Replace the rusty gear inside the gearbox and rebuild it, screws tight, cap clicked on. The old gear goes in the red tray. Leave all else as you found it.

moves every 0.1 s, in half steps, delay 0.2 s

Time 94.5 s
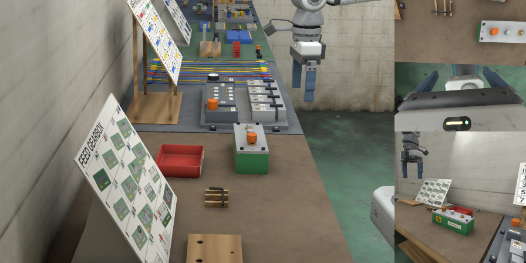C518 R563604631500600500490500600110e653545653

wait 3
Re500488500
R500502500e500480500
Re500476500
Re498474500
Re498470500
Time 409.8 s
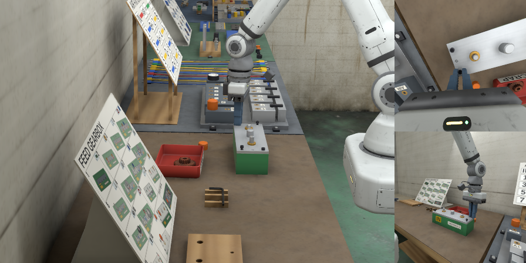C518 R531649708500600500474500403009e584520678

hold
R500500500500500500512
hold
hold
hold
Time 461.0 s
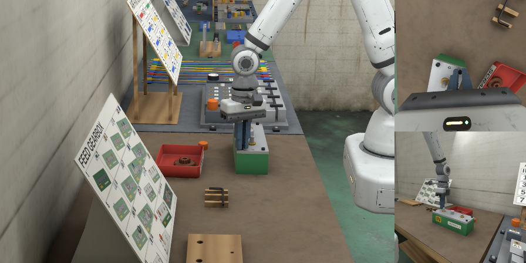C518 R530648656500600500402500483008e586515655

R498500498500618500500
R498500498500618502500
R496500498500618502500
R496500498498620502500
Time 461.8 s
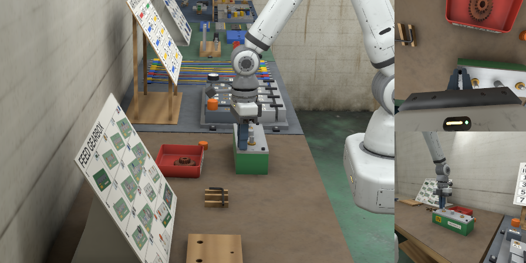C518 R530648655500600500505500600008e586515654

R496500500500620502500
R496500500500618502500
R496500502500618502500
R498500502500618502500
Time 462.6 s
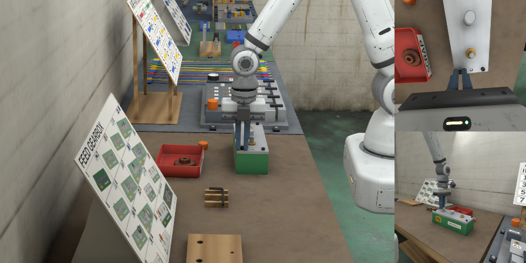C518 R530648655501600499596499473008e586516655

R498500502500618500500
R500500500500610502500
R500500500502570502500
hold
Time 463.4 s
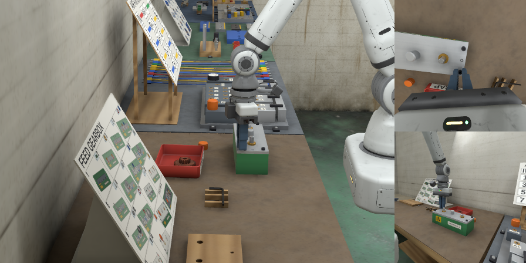C518 R530648655500600500520500402008e586515655

R500500500500400500508
R500500500500382500500
R500500500500382500500
R500498500500382500500
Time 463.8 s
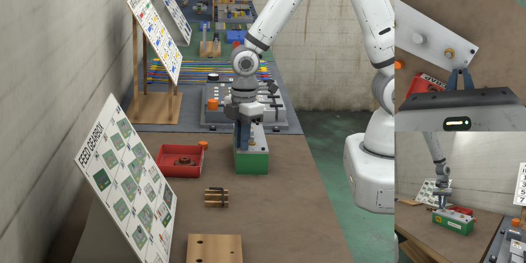C518 R530648655500600500571500430016e586515655

R500498500500382500500
R500500500500380500500
R500500500500380500500
R500500500500382500500
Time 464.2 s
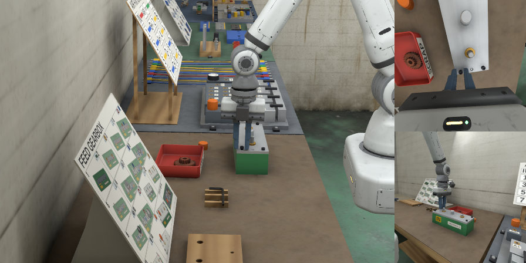C518 R530648655500600500599500512016e586515655

R500500500500382500500
R500500500502382500500
R500500500502382500500
R500500500500380500500
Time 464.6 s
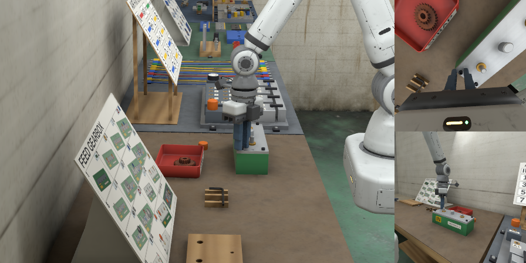C518 R530648655500600500553500585016e586515655

R500500500500380500500
R500500500500382500500
R502498500500382500500
R500498502502382500500
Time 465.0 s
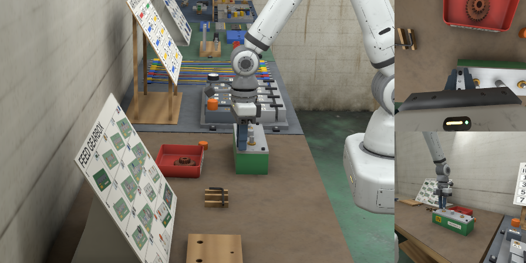C518 R530648655500600500466500594016e586516655

R500500500502382500500
R500500498500382500500
R500500500500380500500
R500500502500380500500
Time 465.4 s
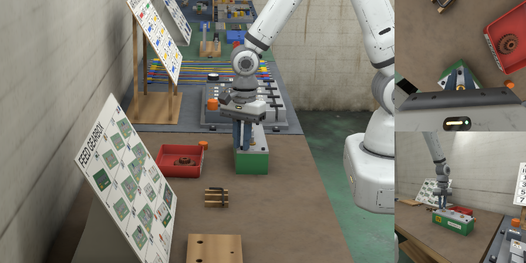C518 R530648655500600500406500533016e586515655

R500500500500382500500
R500500500500382500500
R500500500500382500500
R500500500500382500500
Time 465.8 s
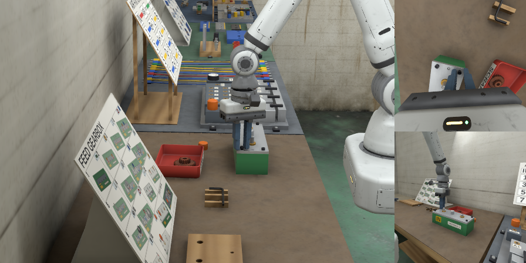C518 R530648655500600500416500446016e586516655

R500498500500398500484
R502498500500480500500
R500500500500568500500
R500500498500612500500
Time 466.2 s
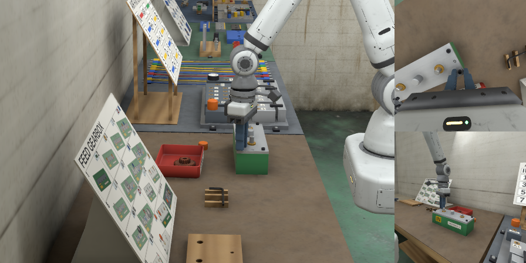C518 R530648655500600500459500409009e586516655

R500500498500620500500
R500500498500620500500
R500500498500620500500
R498500498500620500500
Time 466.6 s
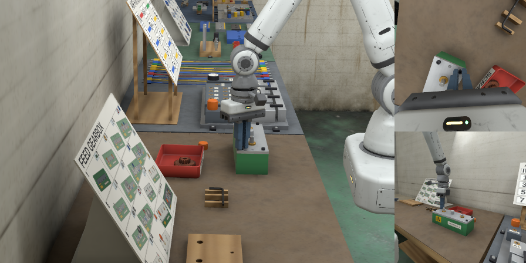C518 R530648656500600500404500471008e586516655

R498500498500620500500
R498500498500620500500
R496500498500620502500
R496500498500620502500
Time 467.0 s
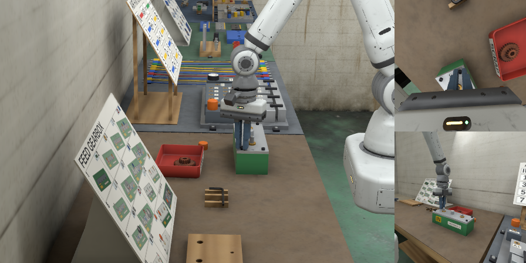C518 R530648656501600500418500557008e586516655

R496500498500620502500
R496500498500620502500
R496500500500620502500
R496500500500620502500
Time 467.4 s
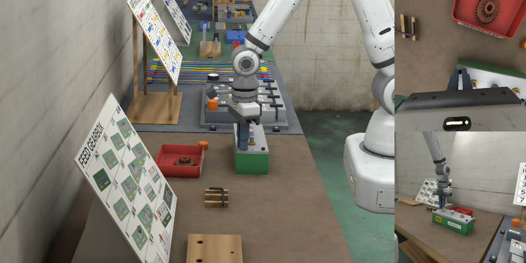C518 R530648655500600500493500600008e586515654

R496500500500620502500
R496500500500620502500
R496500502500620502500
R496500502500620502500
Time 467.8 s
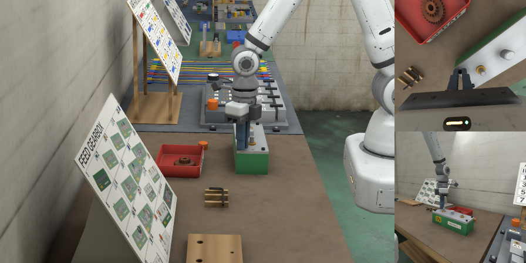C518 R530648655500600500574499568008e586516654

R496500502500620502500
R498500502500620502500
R498500502500620500500
R498500502500620500500
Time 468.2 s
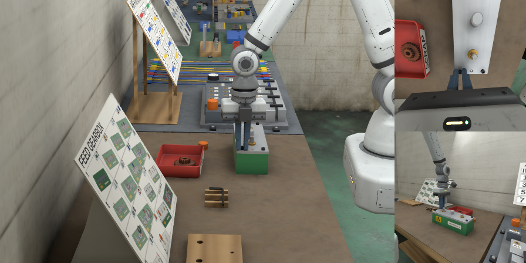C518 R530648655500600500599500485008e586516654

R498500502500620502500
R500500502500620502500
R500500502500610500500
R500500502500568500500
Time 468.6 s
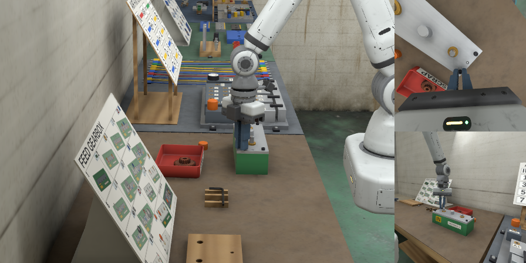C518 R530648655500600500549500413008e586516655

R500500500500524500500
hold
hold
R500500500502450500510
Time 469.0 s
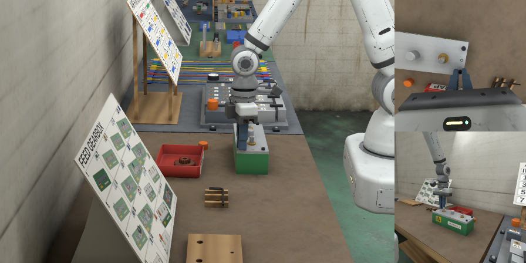C518 R530648655500600500520500402008e586516655

R500500500502400500508
R500500500500384500500
R500500500500382500500
R500500500500382500500
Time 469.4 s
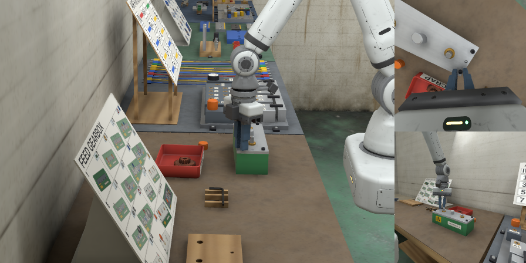C518 R530648655500600500571500430018e586516654

R500500500500382500500
R500500502500380500500
R500500500500380500500
R500500500500382500500
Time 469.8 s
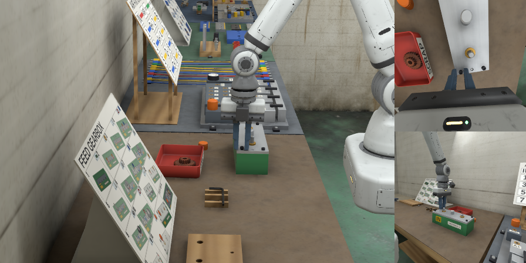C518 R530648655500600500599500512016e586516655

R500500500500382500500
R500500500500382500500
R502498500502382500500
R502498500502380500500
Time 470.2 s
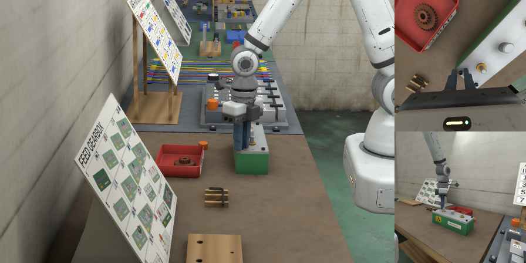C518 R530648655500600500553501585016e586516655

R500500500500380500500
R500500500500382498500
R500500500500382500500
R500500500500382500500
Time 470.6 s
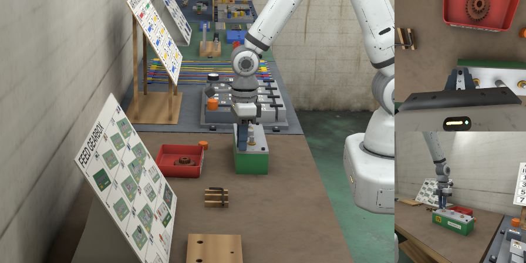C518 R530648655500600500466500594016e586516655

R500500500500382500500
R500500500500380500500
R500500500500380500500
R500498500500382500500
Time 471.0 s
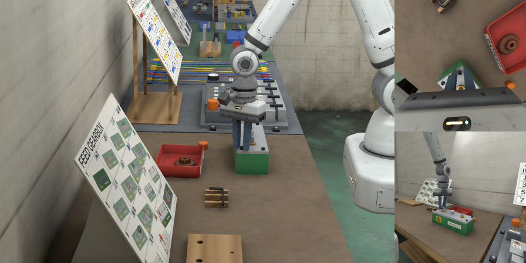C518 R530648655500600500405500532016e586516655

R500498500500382502500
R500500500500382502500
R500500500500382500500
R500500500500382500500
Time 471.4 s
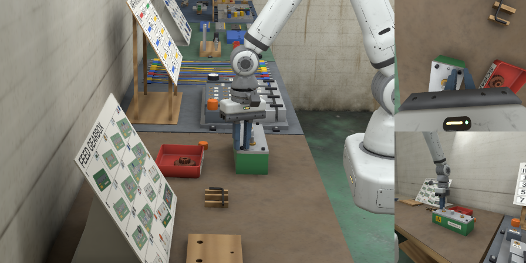C518 R530648655500600500415500447016e586516655

R500500500500398500484
R502500500500480500500
R500500500500568500500
R500500498500612500500
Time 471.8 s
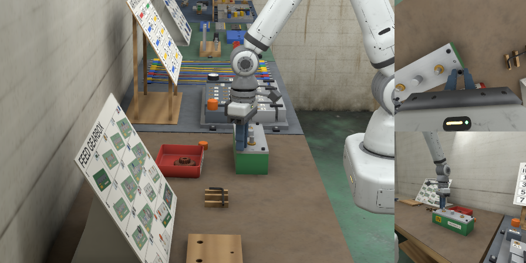C518 R530648655500600500459500409009e586516655

R500500498500620500500
R500500498500620500500
R498500498500620500500
R498500498500620500500
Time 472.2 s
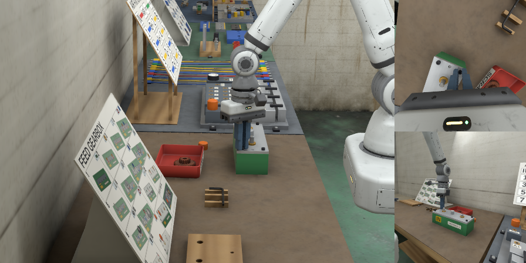C518 R530648656500600500404500471009e586516655

R498500498500620500500
R498500498500620500500
R498500498500620500500
R496500498500620502500
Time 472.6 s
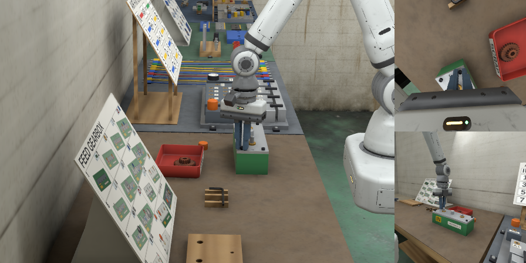C518 R530648656500600500418500557009e586516655

R496500498500620502500
R496500498500620502500
R496500500500620502500
R496500500500620502500
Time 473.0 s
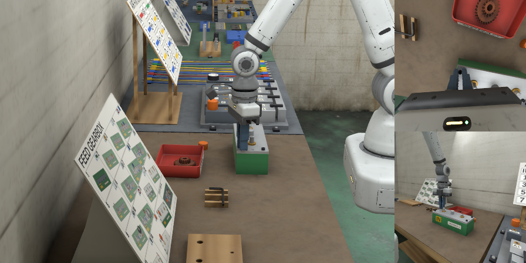C518 R530649655501600501493499600009e586516654

R496500500500620502500
R496500500500620502500
R496500500500620502500
R496500502500620502500
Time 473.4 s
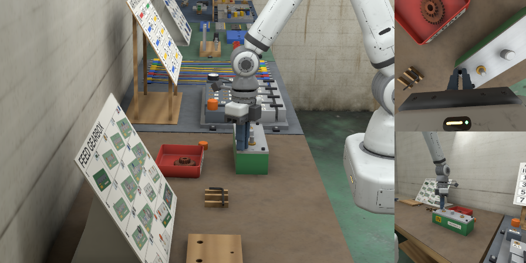C518 R530649655501600500574499567008e586516654

R498500502500620502500
R498500502500620502500
R498500502500620502500
R498500502500620500500
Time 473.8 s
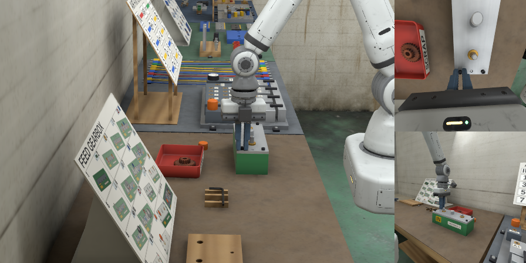C518 R530649655500600500599500484008e586516655

R498500502500618500500
R498500502500618500500
R500500500500610500500
R500500500500570500500
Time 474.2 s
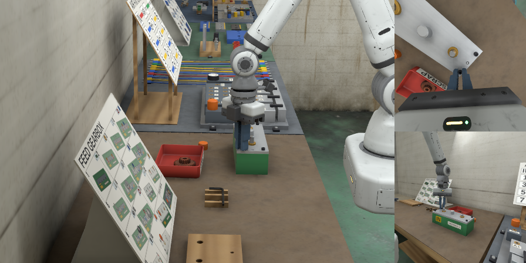C518 R530649655500600500549499413008e585516655

hold
hold
hold
R500500500500450500510
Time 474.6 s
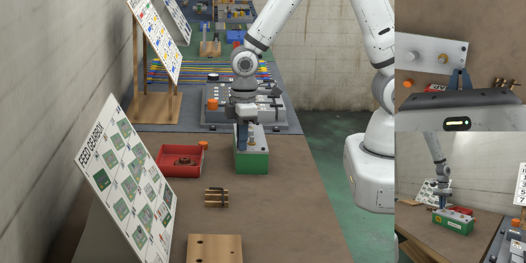C518 R530649655500600500521499402008e586516655

R500500500500400500507
R500500500500384502500
R500500500500382502500
R500498500500382500500
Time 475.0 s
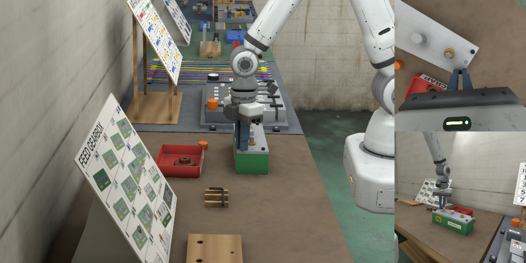C518 R530649655500600500571500430016e586516655

R500498500500382500500
R500500500500382500500
R500500500500380500500
R500500500500380500500
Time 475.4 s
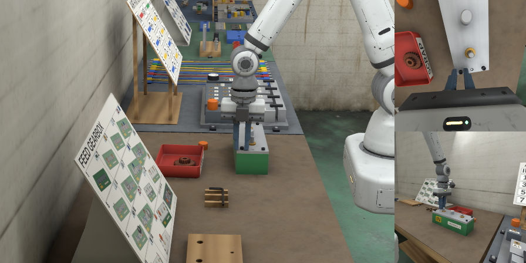C518 R530649655500600500599500512015e586516655

R500500500500382500500
R500500500500382500500
R500500500500382500500
R500500500502382500500
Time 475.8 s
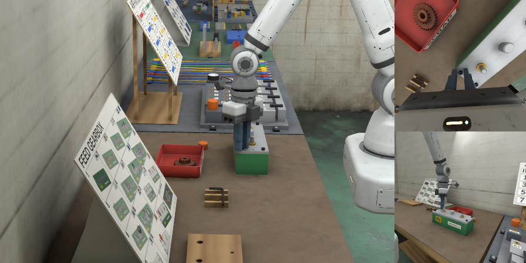C518 R530649655500600500553500585015e586516655

R500500502502380500500
R500500500500380500500
R500500500500382500500
R500498500500382500500
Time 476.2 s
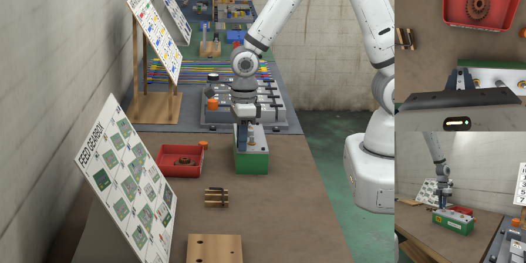C518 R530649655500600500466500594015e586516655

R502498500500382500500
R500500500500382500500
R500500500500382500500
R500500500500380500500
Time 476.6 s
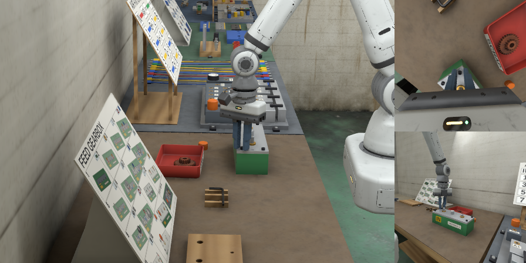C518 R530649655500600500406500533015e586516655

R500500500500380500500
R500500500500382500500
R500500500500382500500
R500498500500382500500
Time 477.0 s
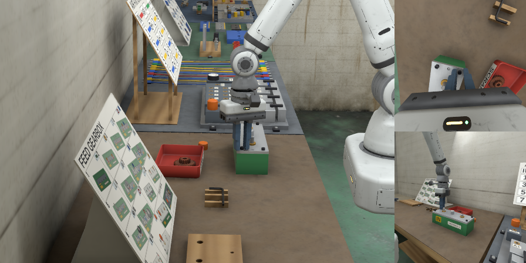C518 R530649655500600500416500446015e585516655

R500498500500398500484
R500500500500480502500
R500500500500570502500
R502500500500612500500
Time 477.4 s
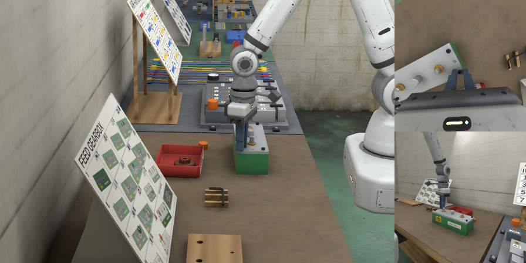C518 R530649655500600500459500409012e586516655

R500500498500618500500
R500500498500620500500
R500500498498620500500
R498500498498620500500
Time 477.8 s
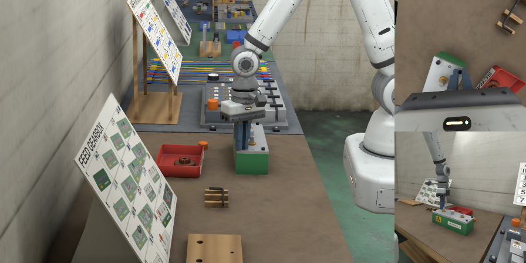C518 R530649656500600501404500471009e586516655

R498500498500620500500
R498500498500620500500
R496500498500620500500
R496500498500620502500
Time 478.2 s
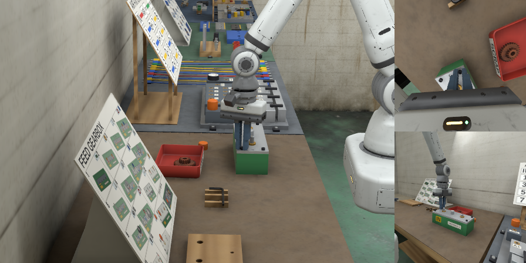C518 R530649656500600500418500557008e586516655

R496500498500618502500
R496500498500618502500
R496500500500620502500
R496500500500620502500
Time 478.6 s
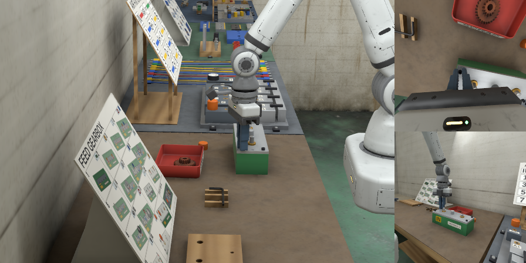C518 R530649655501600500493500600008e586516654

R496500500500620502500
R496500500500620502500
R496500502500620502500
R496500502500620502500
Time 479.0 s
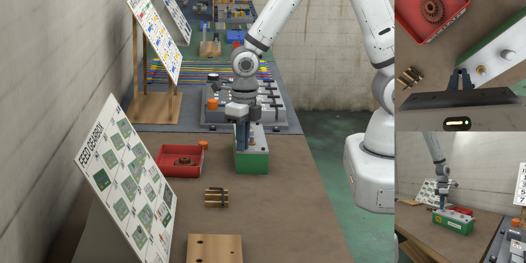C518 R530649655501600500574499568008e586516654

R496500502500620502500
R498500502500620502500
R498500502500620500500
R498500502500620500500
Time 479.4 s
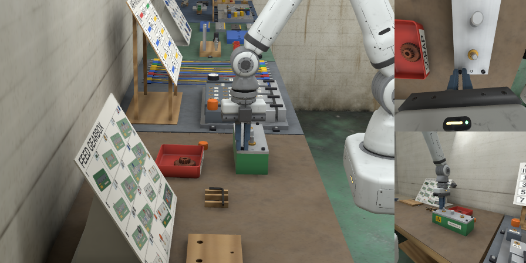C518 R530649655500600500599500484008e586516655

R498500502500618500500
R500500502500618500500
R500500502502610500500
R500500500502570500500
